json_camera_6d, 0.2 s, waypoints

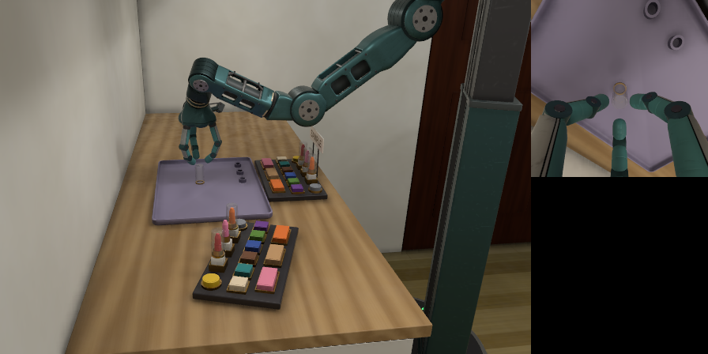R -180 -54 1278, -2 93 38, 41 35 -84, 32, tips 0 -24 152, 21 12 152, -21 12 152. Base. Camera 510, 2 -93 -37
{"arm": {"position": [-0.180, -0.054, 1.278], "rotation": [0.912, -0.140, 0.386, 0.411, 0.349, -0.842], "gripper": 0.032, "thumb": [0.000, -0.024, 0.152], "index": [0.021, 0.012, 0.152], "middle": [-0.021, 0.012, 0.152]}, "base": [0.000, 0.000, 0.000]}

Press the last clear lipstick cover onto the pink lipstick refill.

{"arm": {"position": [-0.180, -0.035, 1.286], "rotation": [0.908, -0.144, 0.394, 0.419, 0.345, -0.840], "gripper": 0.031, "thumb": [0.000, -0.024, 0.153], "index": [0.021, 0.012, 0.153], "middle": [-0.021, 0.012, 0.152]}, "base": [0.000, 0.000, 0.000]}
